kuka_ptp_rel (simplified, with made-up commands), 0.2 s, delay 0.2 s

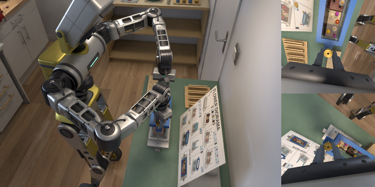R joints 85 27 -88 97 86 -90 -164, 441 -77 187, 0 0 -100, -80 60 0, 25. L joints 100 42 -107 111 -87 78 164, 406 156 187, 0 0 -100, -99 -11 0, 27. Torso joints 467. Base. Camera 581 -750 1065, -23 67 -71, 95 30 -2

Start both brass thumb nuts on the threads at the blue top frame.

R: PTP_REL {A1 -0.49, A2 0.02, A3 -0.33, A4 0.15, A5 -0.72, A6 0.52, A7 -0.46}
R: GRIP(19.5)
L: PTP_REL {A1 -0.52, A2 -0.14, A3 -0.25, A4 -0.12, A5 -0.56, A6 -0.45, A7 0.36}
L: GRIP(17.2)
